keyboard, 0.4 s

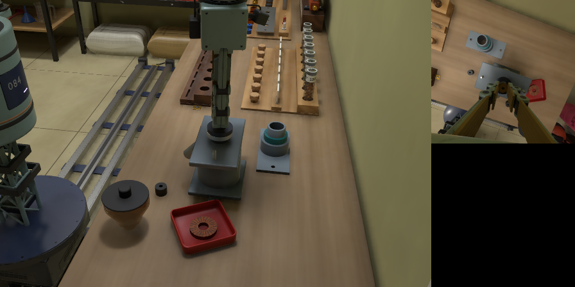R 15 457 768, 0 100 0, 6 0 -100, 25. Camera 637, 1 57 82, 100 -1 0

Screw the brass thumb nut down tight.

> w1 e18 z15
